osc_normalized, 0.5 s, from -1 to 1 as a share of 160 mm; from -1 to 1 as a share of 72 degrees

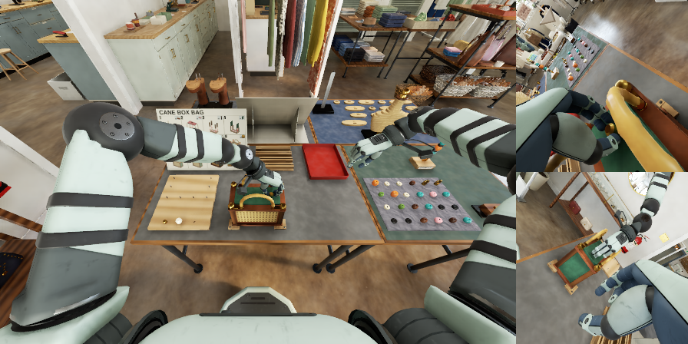R 515 -329 251, -2 17 -98, -12 98 17, 18, tips 13 18 104, 13 61 106, 5 36 62, -8 34 56. L 470 -48 150, 0 1 -100, -2 100 1, 15, tips 13 -28 102, 19 -56 104, 5 -54 103, -9 -34 53. Base. Head 0 50. Camera 132 -2 682, 64 0 -77, 0 -100 0

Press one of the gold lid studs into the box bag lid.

[0.000, 0.000, 0.000, 0.000, 0.000, 0.000, 0.56, 0.000, 0.000, 0.000, 0.000, 0.000, 0.000, 0.000, 0.000, 0.000, 0.000, 0.000, 0.000, 0.001, 0.000, 0.002, 0.000, 0.000, 0.000, 0.65, 0.006, 0.004, 0.003, 0.001, 0.009, -0.002, 0.000, 0.000, 0.000, 0.000, 0.000, 0.000, 0.000, 0.000, 0.000, 0.000, 0.000]
